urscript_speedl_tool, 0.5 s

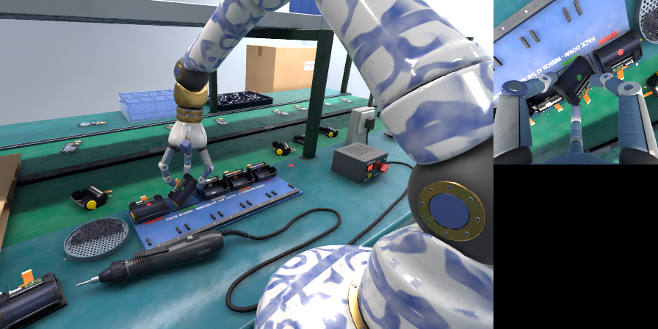R -142 327 572, -11 99 -10, -92 -6 38, 59, tips 0 -40 146, 28 16 145, -35 21 146. Base. Camera 399, 1 44 90, 100 -3 0

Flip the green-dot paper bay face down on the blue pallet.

speedl(in_tool([-0.017, -0.005, 0.032, -0.30, 0.47, -0.01]), a=5)
rq_move(176)
set_thumb([0.000, 0.000, 0.000])
set_index([0.000, 0.000, 0.000])
set_middle([0.000, 0.000, 0.000])
set_base([0.000, 0.000, 0.000])
